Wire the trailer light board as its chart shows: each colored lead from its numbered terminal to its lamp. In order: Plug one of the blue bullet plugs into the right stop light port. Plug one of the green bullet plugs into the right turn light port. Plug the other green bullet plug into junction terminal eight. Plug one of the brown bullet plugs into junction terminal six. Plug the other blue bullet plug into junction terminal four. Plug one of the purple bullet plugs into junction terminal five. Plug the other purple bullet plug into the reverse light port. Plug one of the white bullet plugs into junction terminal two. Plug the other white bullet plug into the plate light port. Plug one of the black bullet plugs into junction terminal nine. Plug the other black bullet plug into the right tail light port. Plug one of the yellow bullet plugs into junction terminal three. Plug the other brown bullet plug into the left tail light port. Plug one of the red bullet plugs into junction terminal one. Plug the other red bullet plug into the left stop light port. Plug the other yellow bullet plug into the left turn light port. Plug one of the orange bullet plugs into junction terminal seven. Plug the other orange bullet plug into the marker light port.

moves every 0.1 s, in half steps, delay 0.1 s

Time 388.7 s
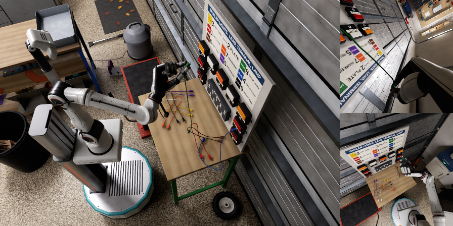C558 R505714454585457530467500594000t523553676i523581678m510564589r486561579l469560573e359724426

Rt503520493i503481493
hold
hold
hold
hold
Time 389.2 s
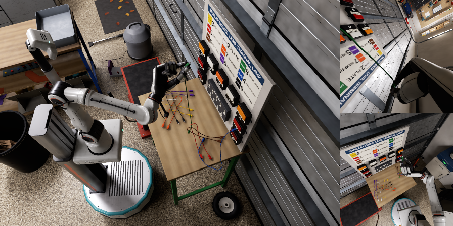C558 R505714454585457530467500594000t522553676i523581678m510564589r486561579l469560573e359724426

hold
hold
hold
hold
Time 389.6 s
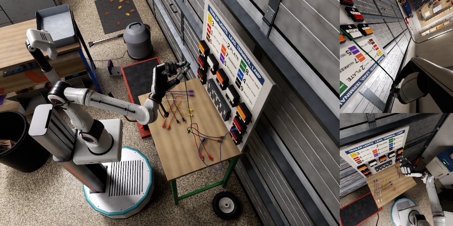C558 R505714454585457530467500594000t522553676i523581678m510564589r486561579l469560573e359724426

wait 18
Rt502520493
hold
hold
hold
hold
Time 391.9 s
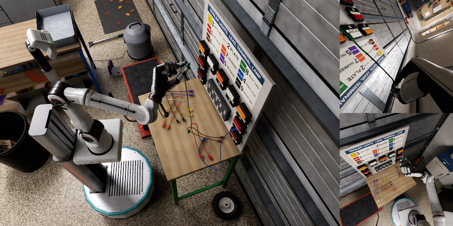C558 R505714454585457530467500594000t522553676i523581678m510564589r486561579l469560573e359724426

hold
hold
hold
hold
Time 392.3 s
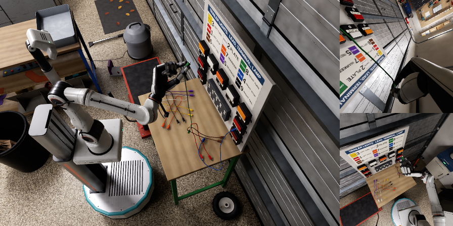C558 R505714454585457530467500594000t522553676i523581678m510564589r486561579l469560573e359724426

hold
hold
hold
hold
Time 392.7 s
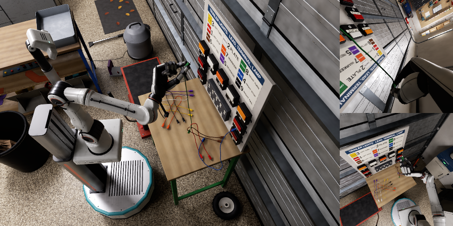C558 R505714454585457530467500594000t521553676i523581678m510564589r486561579l469560573e359724426

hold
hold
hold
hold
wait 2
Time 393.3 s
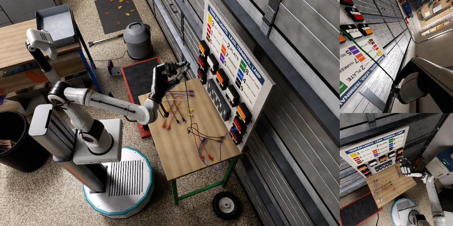C558 R505714454585457530467500594000t521553676i523581678m510564589r486561579l469560573e359724426

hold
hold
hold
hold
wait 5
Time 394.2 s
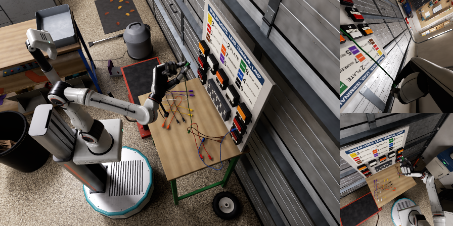C558 R505714454585457530467500594000t521553676i523581678m510564589r486561579l469560573e359724426

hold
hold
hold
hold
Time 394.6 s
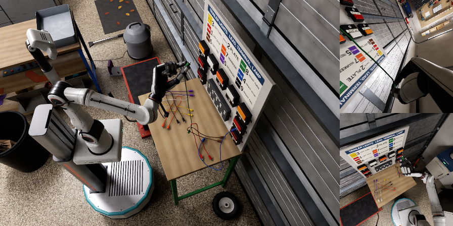C558 R505714454585457530467500594000t521553676i523581678m510564589r486561579l469560573e359724426

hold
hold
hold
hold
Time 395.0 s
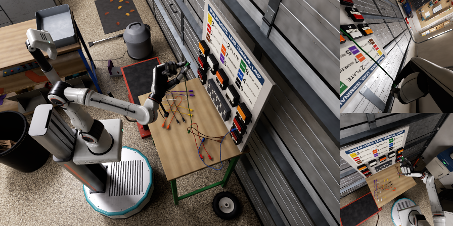C558 R505714454585457530467500594000t521553676i523581678m510564589r486561579l469560573e359724426

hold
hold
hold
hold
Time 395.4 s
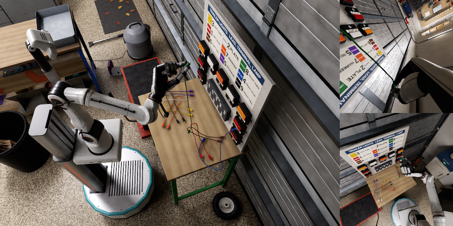C558 R505714454585457530467500594000t521553676i523581678m510564589r486561579l469560573e359724426

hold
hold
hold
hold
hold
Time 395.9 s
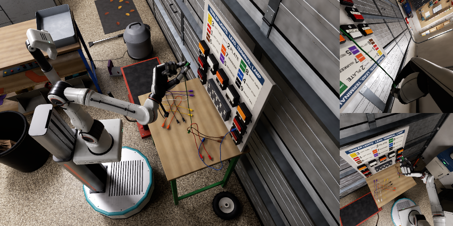C558 R505714454585457530467500594000t521553676i523581678m510564589r486561579l469560573e359724426

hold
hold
Ri504480492
hold
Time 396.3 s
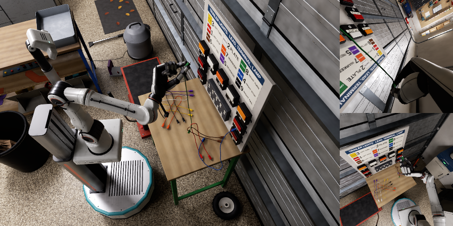C558 R505714454585457530467500594000t521553676i523581678m510564589r486561579l469560573e359724426

hold
hold
hold
hold
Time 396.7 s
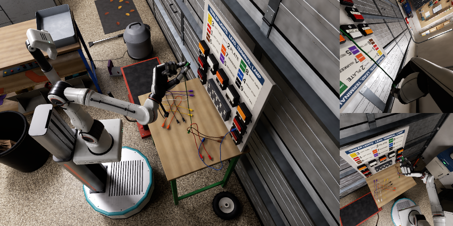C558 R505714454585457530467500594000t521552676i524580678m510564589r486561579l469560573e359724426

hold
R482480500t504520493
R464462500
R451448499
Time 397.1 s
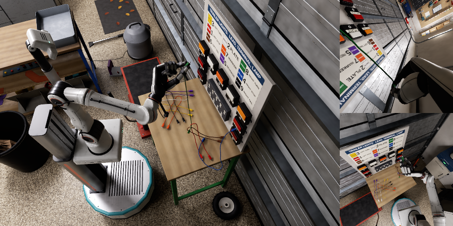C558 R504713454585457530467500594000t521552676i524580678m510564589r486561579l469560573e357724426

R446442499
R449442500
R453446498
R460452499500500500500
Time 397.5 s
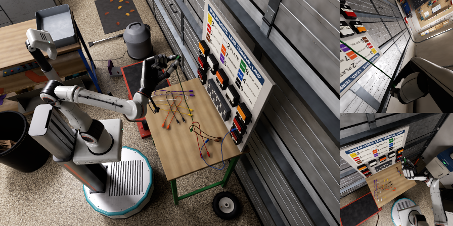C558 R493701454585458530467500594000t521552676i524580678m510564589r486561579l469560573e347725430

R464460500
R470468499t505520493i502481493
R478474500
R488484499
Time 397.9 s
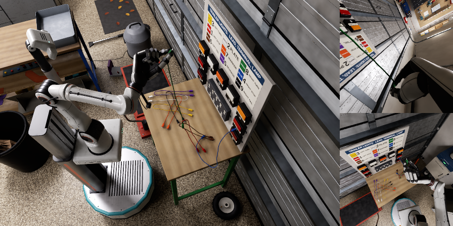C558 R485692454586458530467500594000t522552676i524580678m510564589r486561579l469560573e340727432

hold
hold
hold
hold
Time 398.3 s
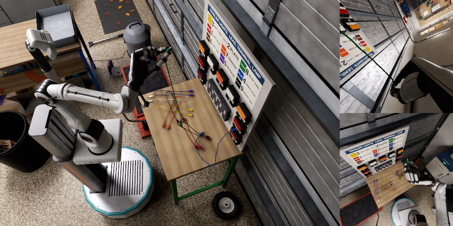C558 R483690454586458530467500594000t522552676i523580678m510564589r486561579l469560573e339728433

hold
R500500500
hold
hold
